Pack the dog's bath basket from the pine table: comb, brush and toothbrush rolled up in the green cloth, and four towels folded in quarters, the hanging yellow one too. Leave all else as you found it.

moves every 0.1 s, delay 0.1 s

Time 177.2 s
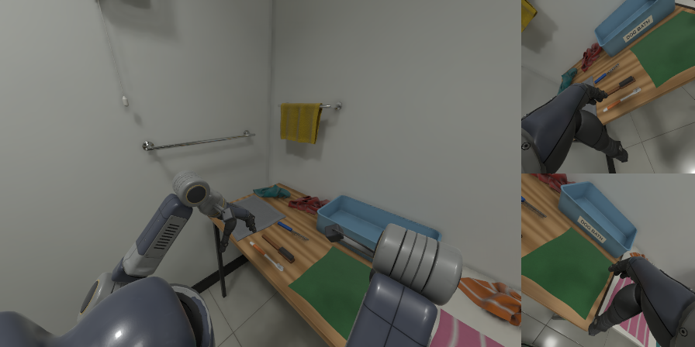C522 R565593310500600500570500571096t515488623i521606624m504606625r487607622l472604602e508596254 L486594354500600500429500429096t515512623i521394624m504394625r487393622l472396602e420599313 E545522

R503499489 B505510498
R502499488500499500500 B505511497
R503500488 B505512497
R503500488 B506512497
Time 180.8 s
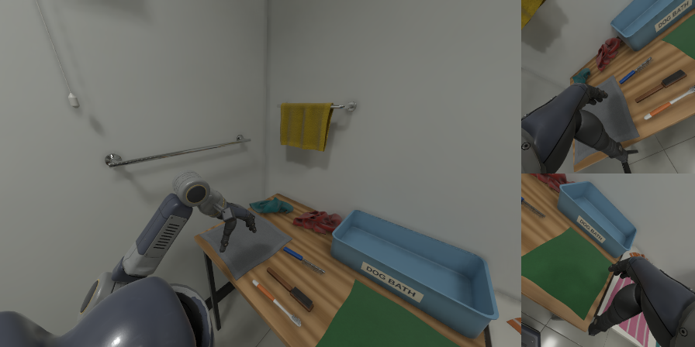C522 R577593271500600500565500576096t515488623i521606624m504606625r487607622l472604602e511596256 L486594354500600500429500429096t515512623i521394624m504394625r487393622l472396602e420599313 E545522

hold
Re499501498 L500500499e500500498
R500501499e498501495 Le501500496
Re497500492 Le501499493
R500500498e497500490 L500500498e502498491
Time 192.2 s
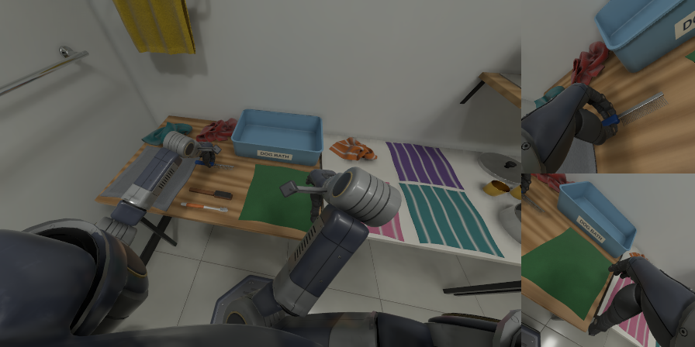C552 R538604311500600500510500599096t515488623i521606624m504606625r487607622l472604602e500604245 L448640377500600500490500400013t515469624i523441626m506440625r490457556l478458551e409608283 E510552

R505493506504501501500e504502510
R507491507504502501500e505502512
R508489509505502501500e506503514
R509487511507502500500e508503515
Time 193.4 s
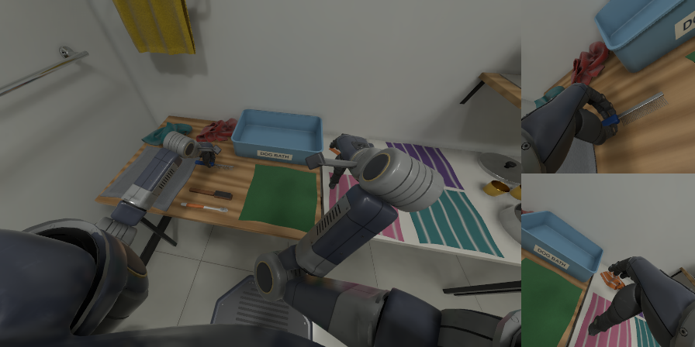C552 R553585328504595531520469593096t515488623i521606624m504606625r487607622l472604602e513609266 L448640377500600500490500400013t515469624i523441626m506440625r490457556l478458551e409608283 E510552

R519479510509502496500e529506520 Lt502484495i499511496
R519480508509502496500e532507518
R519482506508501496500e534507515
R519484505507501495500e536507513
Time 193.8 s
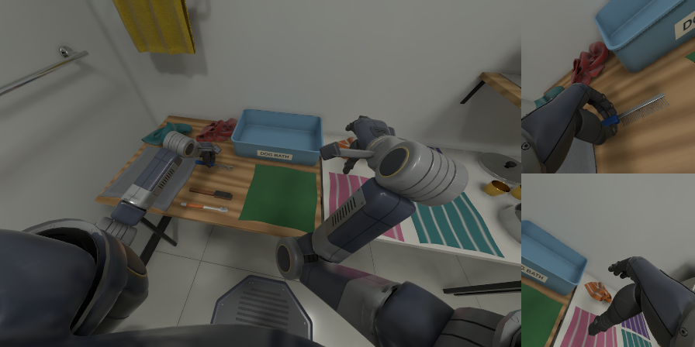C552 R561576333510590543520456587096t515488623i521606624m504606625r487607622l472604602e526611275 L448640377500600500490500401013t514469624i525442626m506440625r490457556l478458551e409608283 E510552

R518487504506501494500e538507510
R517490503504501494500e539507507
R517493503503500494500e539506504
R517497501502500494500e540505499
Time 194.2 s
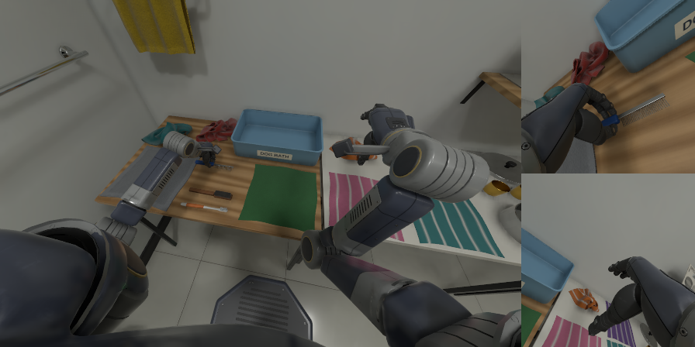C552 R568570335519585549517448584096t515488623i521606624m504606625r487607622l472604602e542614280 L448640377500600500490500401013t514469624i525442626m506440625r490457556l478458551e408608283 E510552

R516501500500500495500e540506496
R516504499499500495500e539505493
R516509498497499496500e537506490
R515512497496499497500e535505487
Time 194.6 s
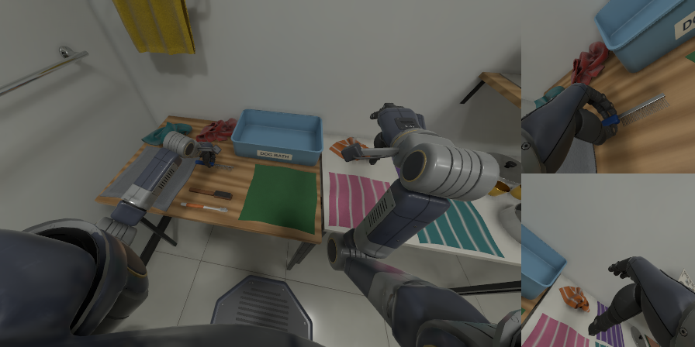C552 R576571336526583549512447584096t515488623i521606624m504606625r487607622l472604602e559617279 L447640377500600500490500400013t514469624i525442626m506440625r490457556l478458551e408608283 E510552

R514515495495500497500e533505484
R514518494494500498500e531504481
R514520493493499500500e529504479
R513522491492499501500e526503478
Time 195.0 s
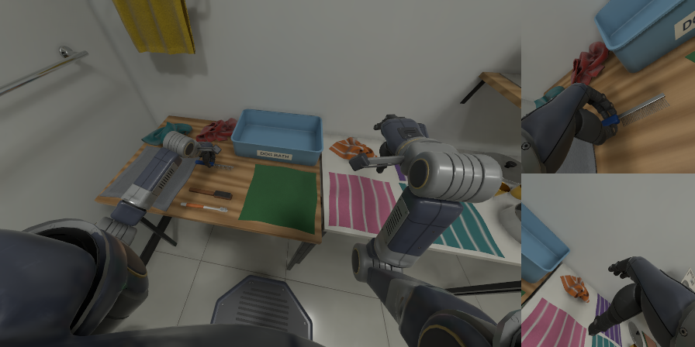C552 R582579334529586541510454588096t515488623i521606624m504606625r487607622l472604602e574619272 L447640377500600500490500401013t514469624i525442626m506440625r490457556l478458551e408608283 E510552

R512524489492500501500e523503477
R511525488492501502500e520503476
R510525487492500503500e517503476 Lt503484495i497511496
R508525486492500504500e514502476
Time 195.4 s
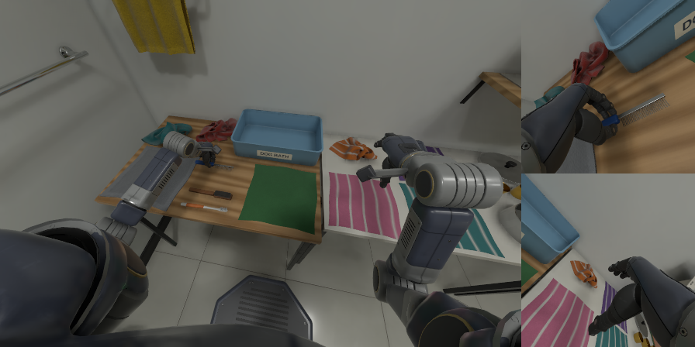C552 R586590329526592530511466593096t515488623i521606624m504606625r487607622l472604602e584621261 L447640377500600500490500401013t514469624i525442626m506440625r490457556l478458551e408608283 E510552

R507525486491501505500e511502477
R506523485492501506500e509501478
R504522485493501506500e508501478
R503521485493501506500e506501480
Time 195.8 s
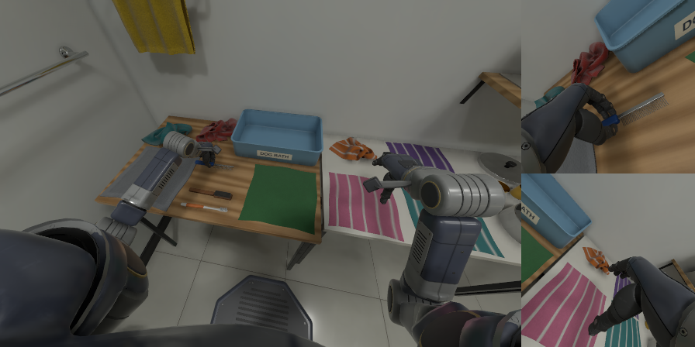C552 R589601322519596518514479597096t515488623i521606624m504606625r487607622l472604602e589622251 L447640377500600500490500401013t515469624i524442626m506440625r490457556l478458551e408608283 E510552

R502520485493501506500e504501482
R501518486494501506500e503501483
R500516487495501506500e502500484
R499514488495501505500e501500486
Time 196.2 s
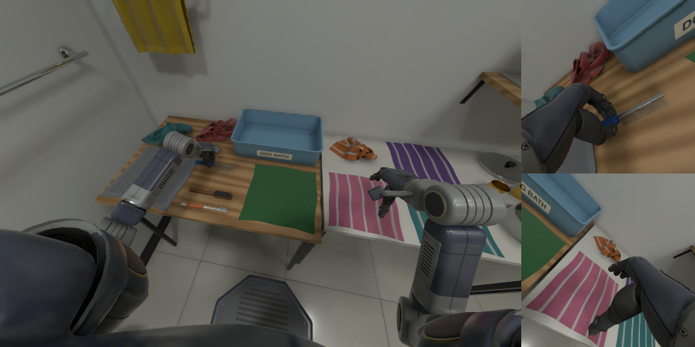C552 R589610316511599509517489598096t515488623i521606624m504606625r487607622l472604602e591623242 L447640377500600500490500401013t515469624i524442626m506440625r490457556l478458551e408608283 E510552

R499512489496501505500e500500489
R499510490496501505500e500501491
R499508492497501504500e500500492
R499506493498501503500e500500493
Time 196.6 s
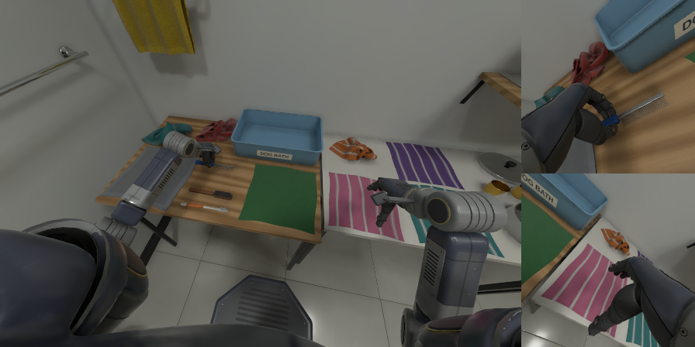C552 R588615312503600502519497598096t515488623i521606624m504606625r487607622l472604602e591623236 L447640377500600500490500400013t515469624i524442626m506440625r490457556l478458551e408608283 E510552

R499505494498501502500e500500495
R499503496499500502500e500500497
R499502498 Li498512495m500506497
hold
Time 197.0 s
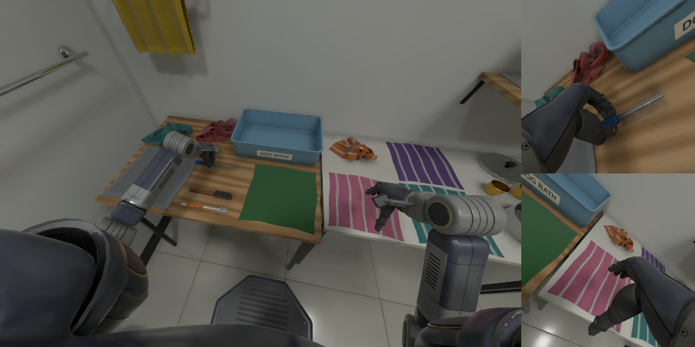C552 R588617310500600500520500598096t515488623i521606624m504606625r487607622l472604602e590623234 L447640377500600500490500400013t515469624i524442626m506440625r490457556l478458551e408608283 E510552

hold
hold
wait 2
R500499498
hold
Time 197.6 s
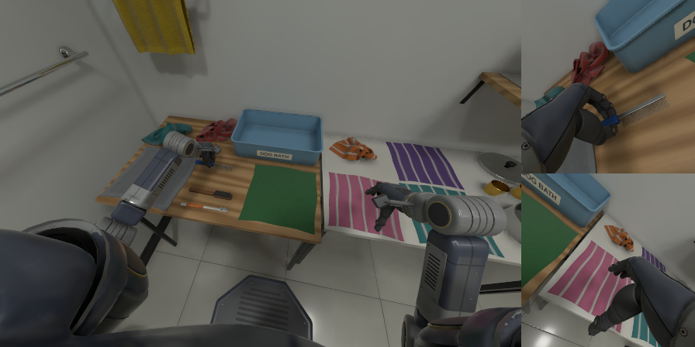C552 R588617310500600500520500598096t515488623i521606624m504606625r487607622l472604602e590624233 L447640377500600500490500400013t514469624i524442625m506440625r490457556l478458551e408608283 E510552

hold
L503499498
R500499499 L518496490
L534494480500501500500e506504502
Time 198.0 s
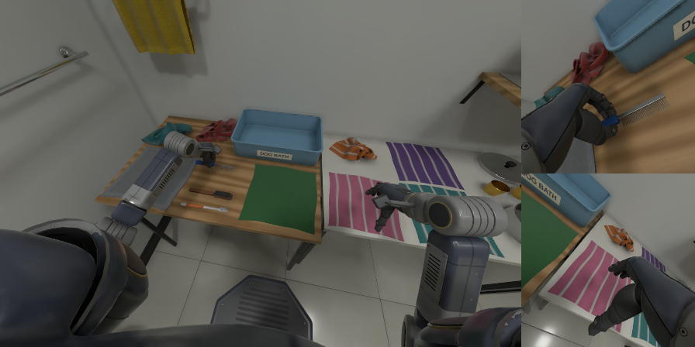C552 R588617310500600500520500598096t515488623i521606624m504606625r487607622l472604602e590624233 L449640376500600500490500400013t514469624i524442625m506440625r490457556l478458551e408608283 E510552

L542494476t504483495e508504503
L541494477500501500500
L540495477
L539497477499501500500
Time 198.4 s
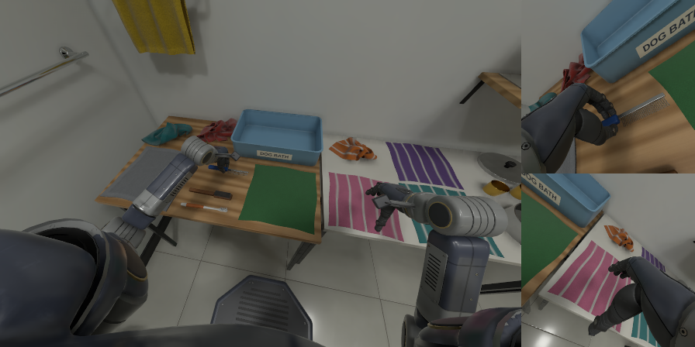C552 R588617310500600500520500598096t515488623i521606624m504606625r487607622l472604602e590624233 L466638367500600500489500401013t515469624i524442625m506440625r490457556l478458551e412611284 E510552

L537498478500502500500
L536498479e512502510
L536499478500501500500
L537500477
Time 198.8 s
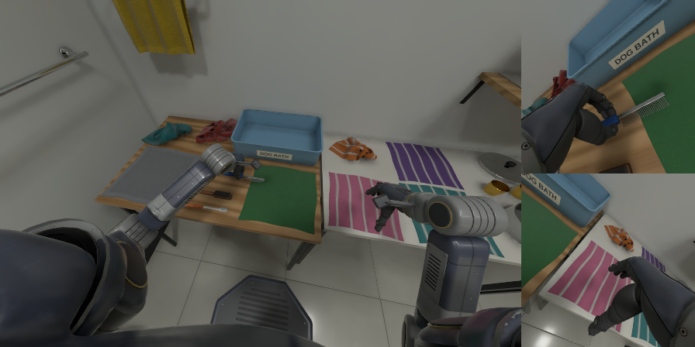C552 R588617310500600500520500598096t515488623i521606624m504606625r487607622l472604602e590624234 L483637357500600500487500401013t515469624i524442625m506440625r490457556l478458551e418613287 E510552

L538501475
L539502474500501500500e521502512
L538504475e521501512
L536504477e523501511
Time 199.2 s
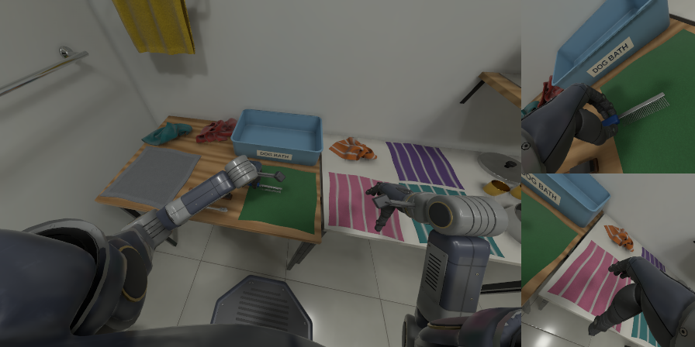C552 R588617310500600500520500598096t515488623i521606624m504606625r487607622l472604602e590624234 L500638347500600500486500401013t515469624i524442625m506440625r490457556l478458551e426615292 E510552

L532505479499501500500e522501509
L527505481e519501507
L521505486
L514505491
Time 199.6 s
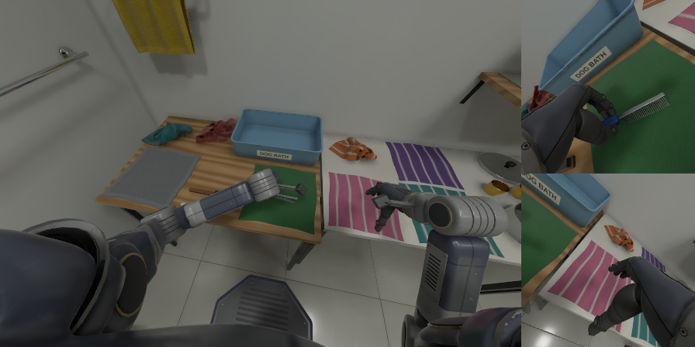C552 R588617310500600500520500598096t515488623i521606624m504606625r487607622l472604602e590624233 L513640338500600500485499401013t515469624i524442625m506440625r490457556l478458551e435615296 E510552

L508506495
L504507498
L502508499
L502510499
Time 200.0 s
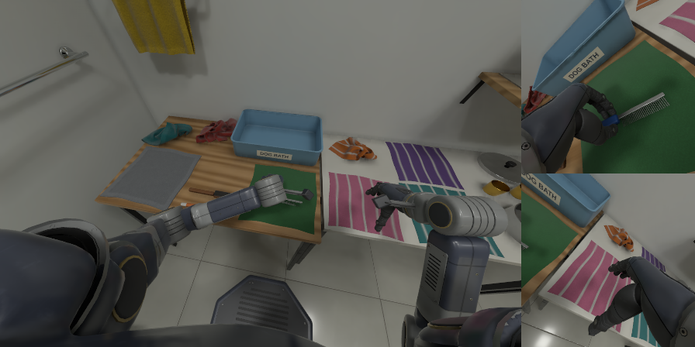C552 R588617310500600500520500598096t515488623i521606624m504606625r487607622l472604602e590624234 L517643337500600499485499401013t515469624i524442625m506440625r490457556l478458551e439616296 E510552

L501511499
L500510499t504483495m500505498
L499506499
hold
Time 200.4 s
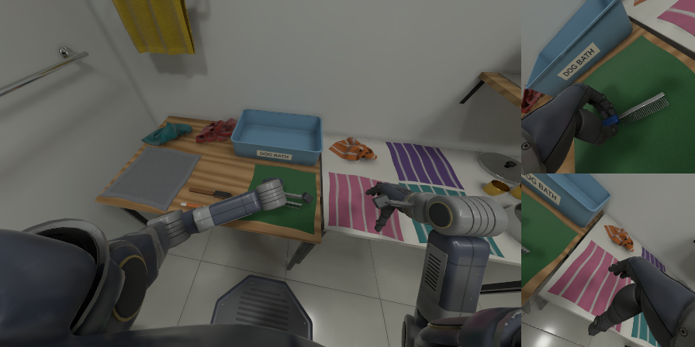C552 R588617310500600500520500598096t515488623i521606624m504606625r487607622l472604602e590624234 L517648336500600499485499401013t515469624i524442625m507440625r490457556l478458551e439617294 E510552

hold
L500499499
Lt503487497i498509497m499503499
Lt501496499i499503499m500501500
Lt500501500i500499500m500499500
Lt500502500i500498500m500498500
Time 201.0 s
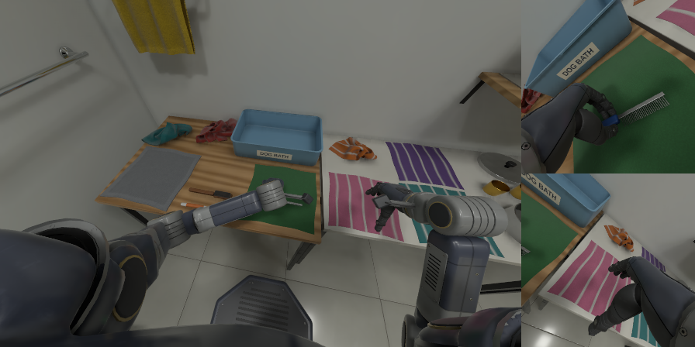C552 R588617310500600500520500598096t515488623i521606624m504606625r487607622l472604602e590624234 L517648336500600499485499401015t515470625i524442625m507440625r490457556l478458551e439618294 E510552

Lt500503500i500497500m500497500
Lt500504500i500496500m500496500
Lt500505500i500491500m500493500r500502504l501502503
Lt500503500l500501503
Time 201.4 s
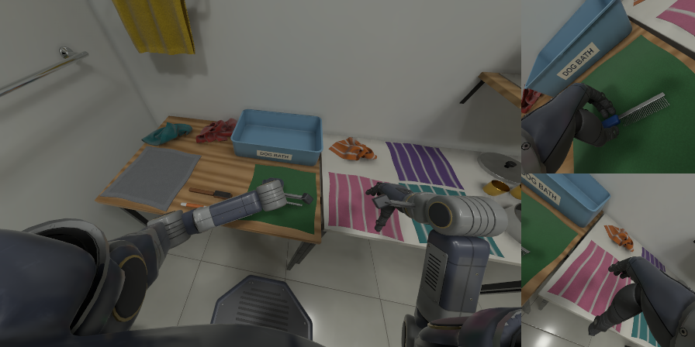C552 R588617310500600500520500598096t515488623i521606624m504606625r487607622l472604602e590624234 L517648336500600499485499401023t515474625i524437625m507436625r490457556l478458551e439618294 E510552

Lt500501500r500502507l501502505
Lr500500504l500501503
Lr500500504l500500503
Ll500500502
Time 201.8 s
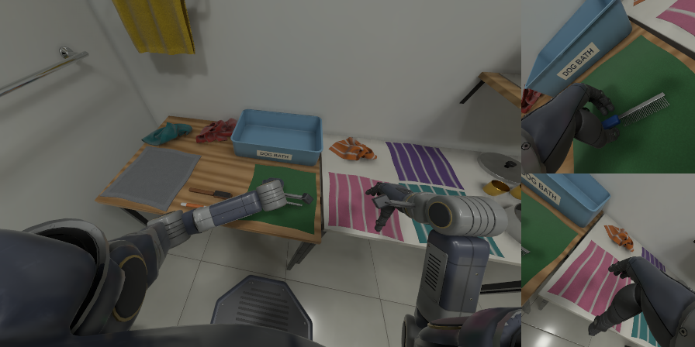C552 R588617310500600500520500598096t515488623i521606624m504606625r487607622l472604602e590624234 L517648336500600499485499401030t515476625i524431625m507431625r490459563l478460556e439618294 E510552

Lr500500502
Lr500500502l501500501
Ll501500501
Lr500501501
Ll500501501
L499500500
L498500500
hold
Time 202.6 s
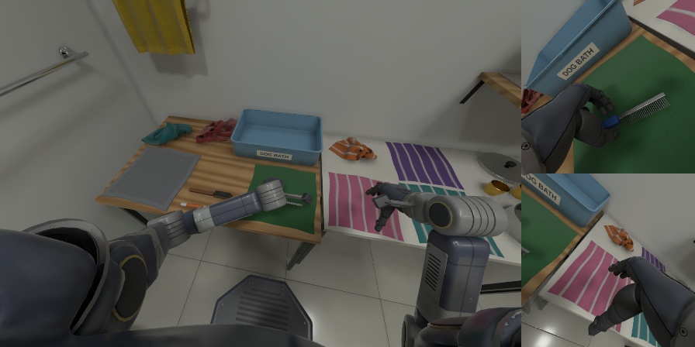C552 R588617310500600500520500598096t515488623i521606624m504606625r487607622l472604602e590624234 L517648336500600499485499401030t515476625i524431625m507431625r490460566l478461559e439618294 E510552

hold
hold
L498491499
L497483499e499494508
L498479500e500493511
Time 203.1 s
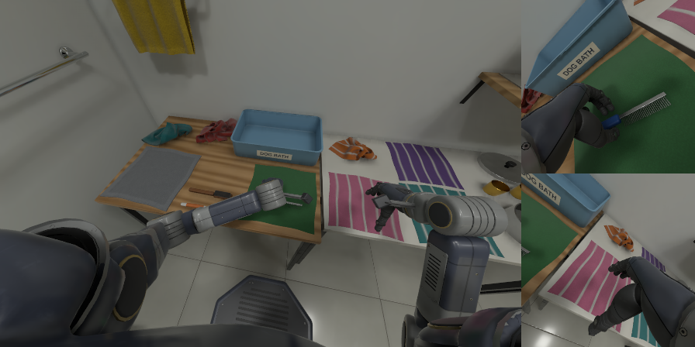C552 R588617310500600500520500598096t515488623i521606624m504606625r487607622l472604602e590624234 L517647336500600499485499401030t515476625i524431625m507431625r490460566l478461560e439618294 E510552

L498481500e501494509
L498488499
hold
hold
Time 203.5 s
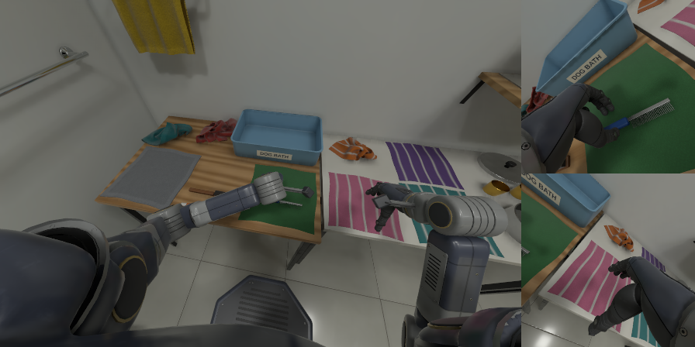C552 R588617310500600500520500598096t515488623i521606624m504606625r487607622l472604602e590624233 L516640336500600499485499401030t515476625i524431625m507431625r490460566l478461560e439615297 E510552

hold
L480497502501501500500i500499500m500499500
L461493504t500501500m500498500
L454492505i500499500e467504479
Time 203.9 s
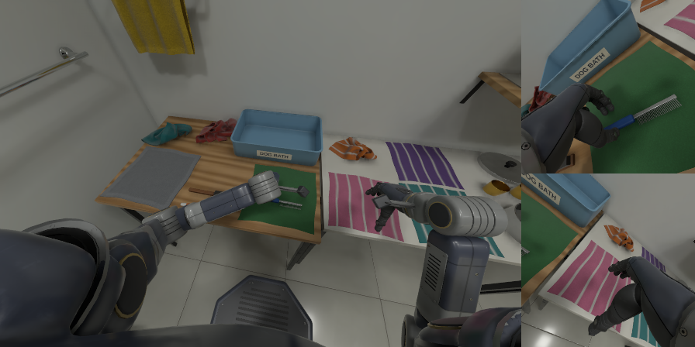C552 R588617310500600500520500598096t515488623i521606624m504606625r487607622l472604602e589624233 L510639337500600500484500401031t515476625i524430625m507431625r490460566l478461560e436616295 E510552

R499499499 L455494504t500502500i500498500m500498500e468501478
L456496504499501500500e470501475
L457496504e473500473
L456497504m500499500e475499473
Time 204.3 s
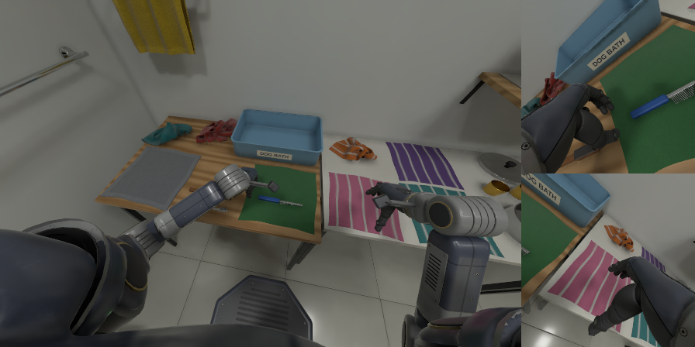C552 R588617310500600500520500598096t515488623i521606624m504606625r487607622l472604602e590624234 L491636339500600500483500401034t514478625i524428625m507428625r490460566l478461560e422617285 E510552

L456498504500501500500t501501500i500499500e476498473
L457500505e478497473
L457501505t500501500m500499500e480495473
L458502504e481493474
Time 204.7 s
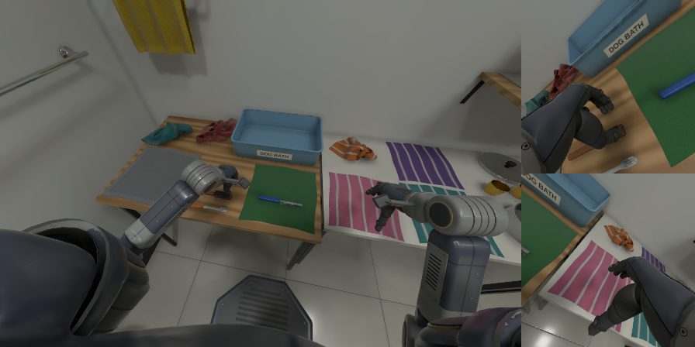C552 R588617310500600500520500598096t515488623i521606624m504606625r487607622l472604602e590624234 L472636342500600500482500402036t515479625i524427625m507428625r490460566l478461560e412616272 E510552

L458503504500501501500t500501500
L458504504
L461504503
L476503502
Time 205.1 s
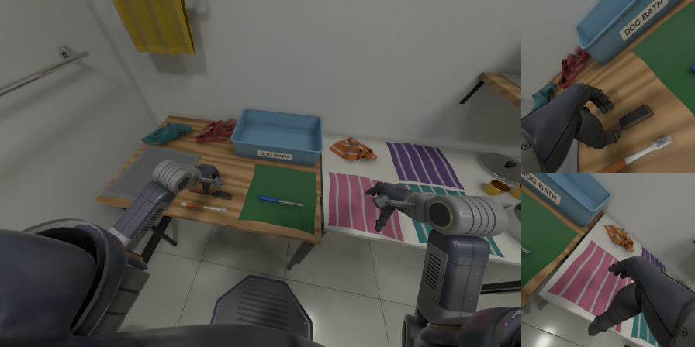C552 R588617310500600500520500598096t515488623i521606624m504606625r487607622l472604602e590624234 L454638344500600500481500402037t515479625i524427625m507427625r490460566l478461560e405613261 E510552

hold
hold
hold
hold
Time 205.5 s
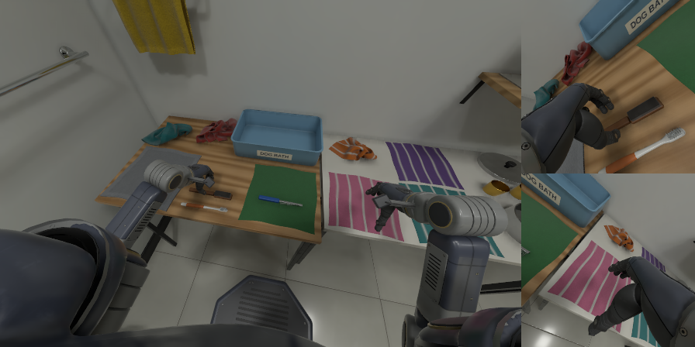C552 R588617310500600500520500598096t515488623i521606624m504606625r487607622l472604602e590624234 L450638344500600500481500402037t515479625i524427625m507427625r490460566l478461560e403612258 E510552

hold
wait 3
L501514500t500498500i500501500m500502500
L501527500m500501500
L501524500t500494499i499503499m500502499
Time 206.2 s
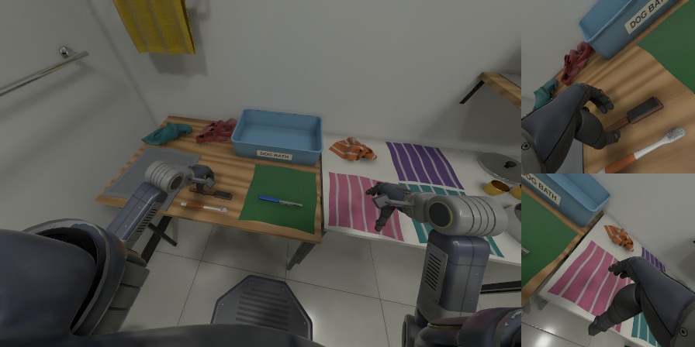C552 R588617310500600500520500598096t515488623i521606624m504606625r487607622l472604602e590624234 L450641344500600500481499402037t515479625i524427625m507427625r490460566l478461560e404613257 E510552

L500515500t500499500i500501500m500501500
L500508499i500501500m500501500
L500505499
hold
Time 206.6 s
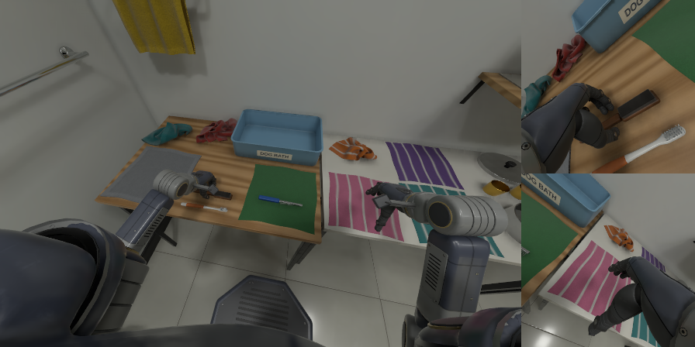C552 R588617310500600500520500598096t515488623i521606624m504606625r487607622l472604602e590624234 L450649345500600500481499402032t515476624i524429625m507429625r490460566l478461560e406615254 E510552

hold
hold
Lt500495500i500504500m500505500
hold
Lt500494500i500505500m500505500
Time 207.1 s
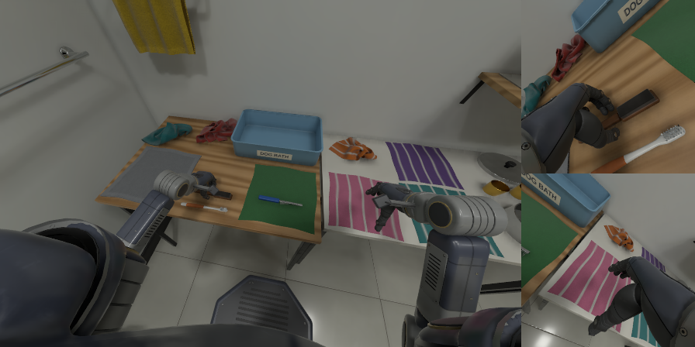C552 R588617310500600500520500598096t515488623i521606624m504606625r487607622l472604602e590624234 L450649345500600500481499402030t515476625i524432625m507432625r490460566l478461560e407616254 E510552

Lt500494499i500505500m500505500
Lt500493499i500505500m500505500
Li500505500m500505500
Lt500496500i500505500m500505500
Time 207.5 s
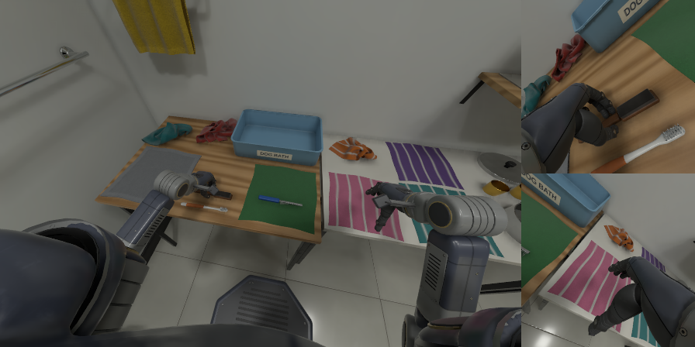C552 R588617310500600500520500598096t515488623i521606624m504606625r487607622l472604602e590624234 L450649345500600500481500402017t515470624i524437625m507438625r490460566l478461560e406616254 E510552

Lt500497500i500505500m500505500
Lt500502500i500506500m499500500
Lt500499500i500501500m499501500
Lt501491498i499503499m500504498r500500499l501500499
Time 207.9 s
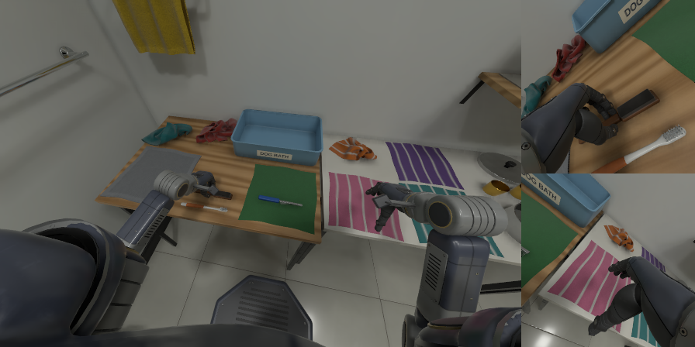C552 R588617310500600500520500598096t515488623i521606624m504606625r487607622l472604602e590624234 L450649345500600500481500402014t515470625i524441626m506440626r490460566l478461560e407616254 E510552

Lt501484496i498505498m500507497r500500497l501500497
Lt502481494i498508497m500509496
Lt501483494m499509496r500500497l501500497
Lt501483494i499510496m499510496r500500497l501499497
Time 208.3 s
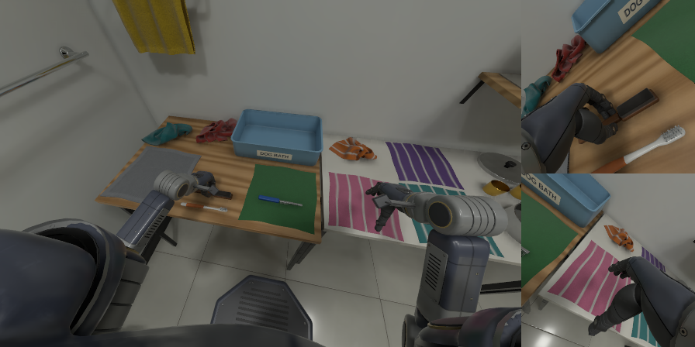C552 R588617310500600500520500598096t515488623i521606624m504606625r487607622l472604602e590624234 L451649345500600500481500402011t515467624i523441626m507441625r490460563l479461557e407616253 E510552

hold
Lr500500497l500500498
Li498509497r500499497l500500498
hold
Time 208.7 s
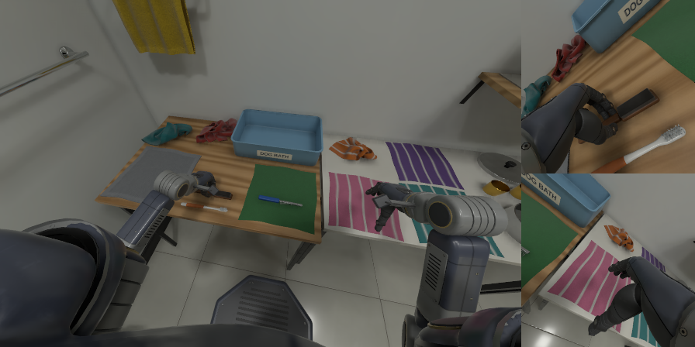C552 R588617310500600500520500598096t515488623i521606624m504606625r487607622l472604602e590624234 L451649345500600500481500402011t515468624i524442625m506442625r490460560l479460554e407616253 E510552

L500497498
L500492498r500499498l500499499
L501487498e494495505
L502485498
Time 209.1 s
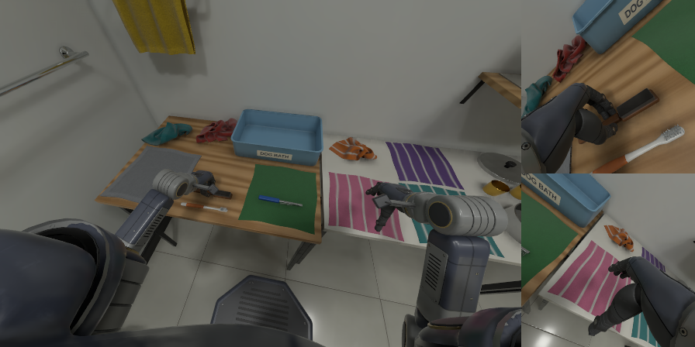C552 R588617310500600500520500598096t515488623i521606624m504606625r487607622l472604602e590624234 L451647344500600500481500402011t515468624i524442625m506442625r490459557l479460552e406615254 E510552

L502485498t502482494r499499499l500499499
L502485498
L501488498
L500494499
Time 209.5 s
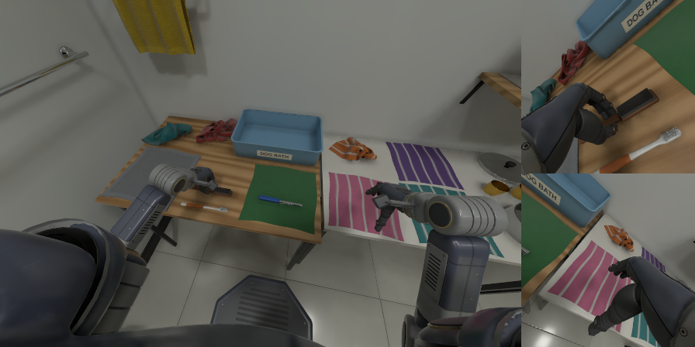C552 R588617310500600500520500598096t515488623i521606624m504606625r487607622l472604602e590624234 L452641344500600500481500402011t515468624i524442625m506442625r490458556l478458551e404614256 E510552

hold
hold
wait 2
L514498495
L528496490
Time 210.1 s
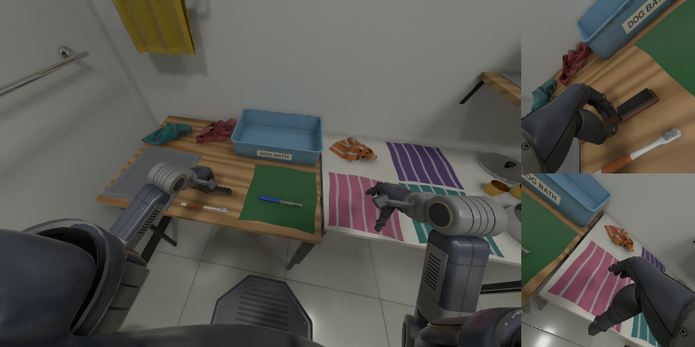C552 R588617310500600500520500598096t515488623i521606624m504606625r487607622l472604602e590624234 L451640344499600500481500402011t515468624i524442625m506442625r490458556l478458551e404613257 E510552

L535496488500501500500
L535497489
L535497489
L535498489
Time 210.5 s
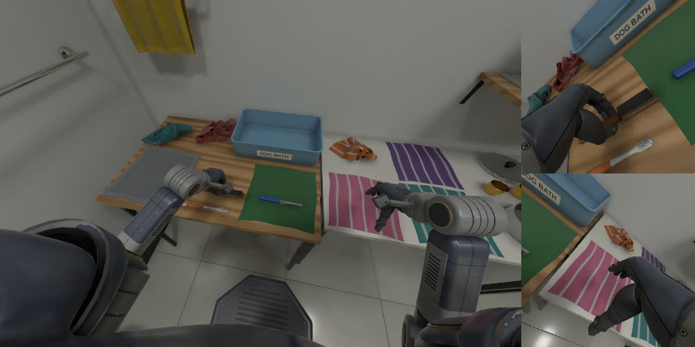C552 R588617310500600500520500598096t515488623i521606624m504606625r487607622l472604602e590624234 L465639340499600500480499402011t515468624i524442625m506442625r490458556l478458551e409617262 E510552

L536499490e516507518
L537499490e517506519
L540500489500501499500e521506521
L544502489e525507523
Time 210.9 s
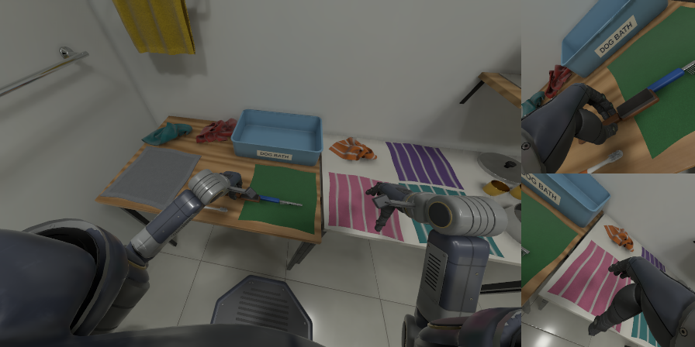C552 R588617310500600500520500598096t515488623i521606624m504606625r487607622l472604602e590624234 L481638335500600500480500402011t515468624i524442625m506442625r490458556l478458551e417620270 E510552

L547503489e530505526
L550503488e532502528
L548504489e531499527
L543506490e529497524
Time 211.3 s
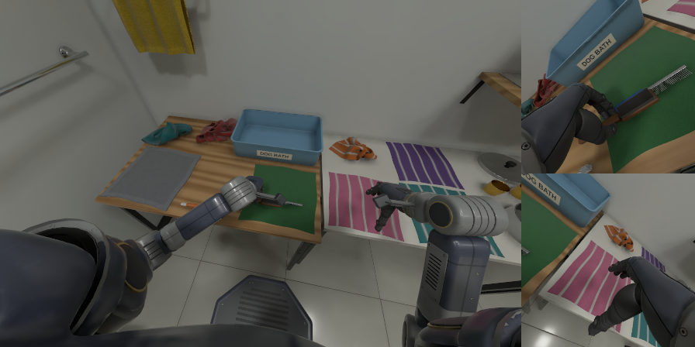C552 R588617310500600500520500598096t515488623i521606624m504606625r487607622l472604602e590624234 L501639331500600499480499402011t515468624i524442625m506442625r490458556l478458551e429622281 E510552

L534506492
L523506494
L513506496
L506507497
